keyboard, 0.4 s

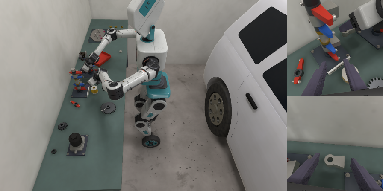R -527 1056 1183, -64 77 2, 3 0 100, 84. L -403 1015 1024, -57 77 30, 46 0 89, 45. Base. Camera 1129, 3 74 67, 100 -4 0

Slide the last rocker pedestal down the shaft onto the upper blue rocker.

R> a15 f38 w1
